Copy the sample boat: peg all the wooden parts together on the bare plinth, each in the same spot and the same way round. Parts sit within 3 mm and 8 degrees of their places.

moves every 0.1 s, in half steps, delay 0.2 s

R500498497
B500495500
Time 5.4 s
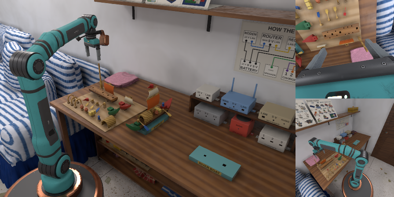C528 R409625631500600500427500569110

B500483500
B500468500
B500455500
B501447500
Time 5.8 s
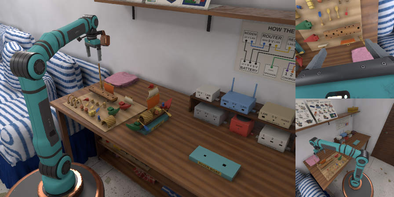C528 R414625626500600500427500569110

B501446500
B500452500
B500463499
B500477499
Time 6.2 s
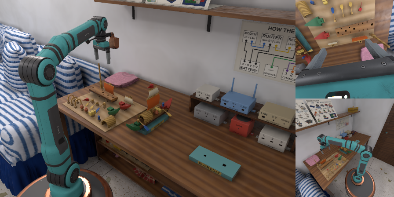C528 R431625610500600500427500569110

hold
hold
hold
hold
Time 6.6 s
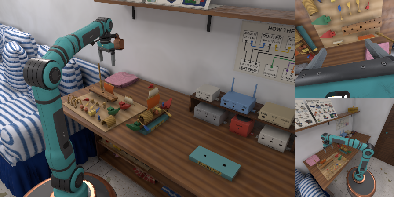C528 R435625607500600500427500569110

hold
R494488505500516500464
R487480512500532500500
R481482521500550500500
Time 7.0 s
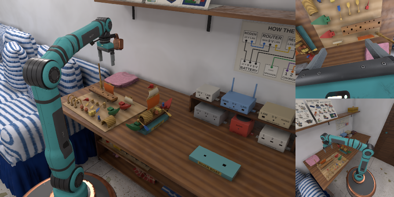C528 R435625607500600500429500570107

R478492526500562500500
R476504530500568500500
R475514531500572500500
R472518531500572500500
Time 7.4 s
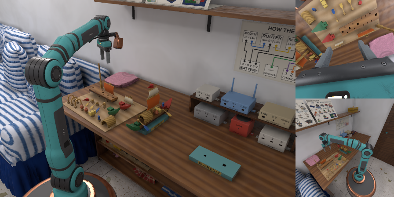C528 R432623611500600500453500588074

R473522530500572500500
R475524530502572501500
R474530532502572500500
R475538532502572500500
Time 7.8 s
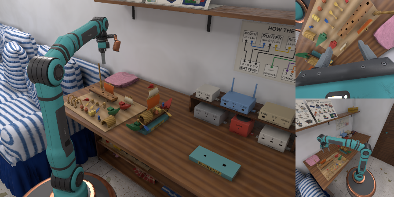C528 R427627616500600500492500600074

R475550530500572500500
R476568531500572500500
R474588530500570500500
R477610527500564500500
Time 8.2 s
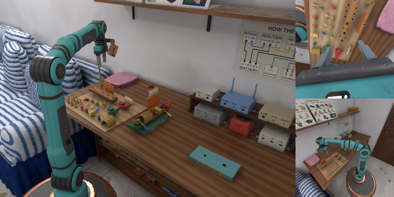C528 R423635622500600500531500595074

R480624524501556502500
R485634518501544502500
R487636513501532502500
R492630506500520500500
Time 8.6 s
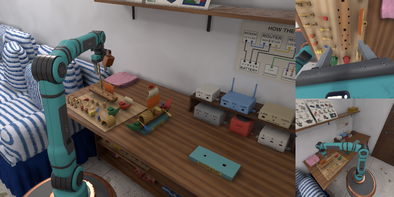C528 R420654627500600500561500580074

R494616502500512500500
R497594500
R499572499501504499500
R500550497
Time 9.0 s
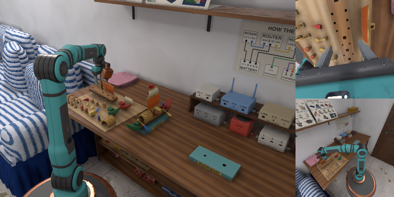C528 R419674628500600500568501574074

R500532497
R500516497
hold
hold
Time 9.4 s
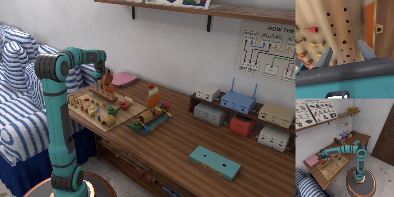C528 R419681628500600500568500573074

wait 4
R500496497
hold
hold
R500518497
R499538496
R497550497
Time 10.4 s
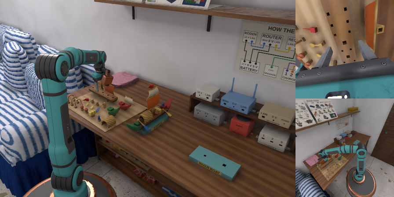C528 R419682628500600500568500573074

R499546499
R499534499
R500522497
hold
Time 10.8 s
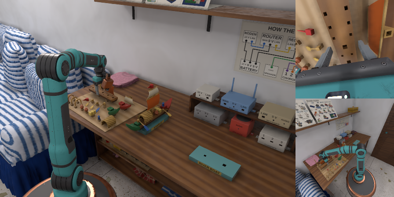C528 R419690628500600500568500573074

hold
hold
R500498497500500500460
R500498497500500500460
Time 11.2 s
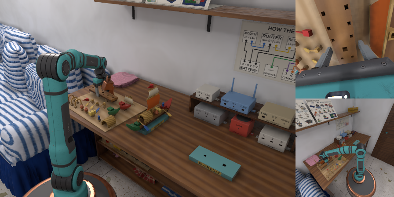C528 R419691628500600500568500573074

R500498497500500500460
R500496497500500500460
R500496497500500500490
R500496497500500500490
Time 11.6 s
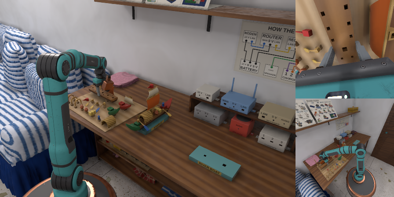C528 R419691628500600500568500573058

R500496497500500500490
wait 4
R499490499
R499484499
R500474497
R502462496
R509442489
R519422477
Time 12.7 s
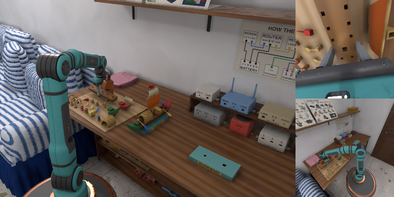C528 R419688628500600500568500573058

R538414450
R556418423
R567432399
R572448384
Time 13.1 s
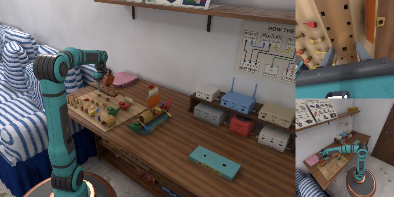C528 R424677621500600500568500573058

R569460375500498500500
R567468369
R563472365
R560474361
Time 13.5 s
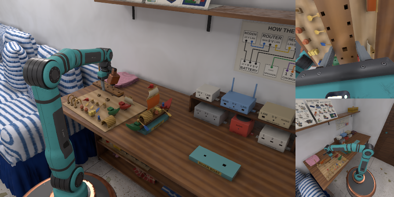C528 R435670603499600501568500573058

R557476361
R554474361
R553474359
R552474361
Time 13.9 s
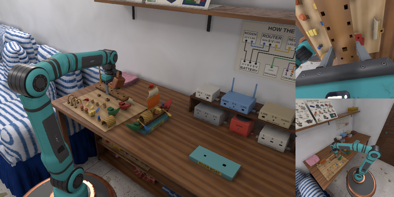C528 R444666581499600501568500574058

R553476359499498499500
R555476361
R559478363
R561478364
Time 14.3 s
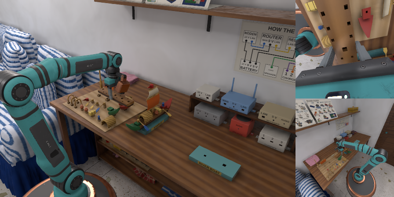C528 R453662559499600501567500574058

R568480366
R574484370
R579488373
R586490377
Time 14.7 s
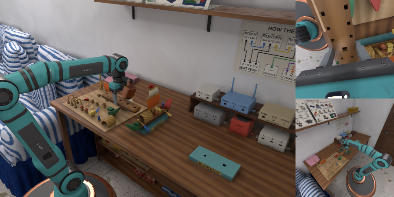C528 R464659538499600501567500574058

R593494382499498499500
R601498388
R608502393
R613506398
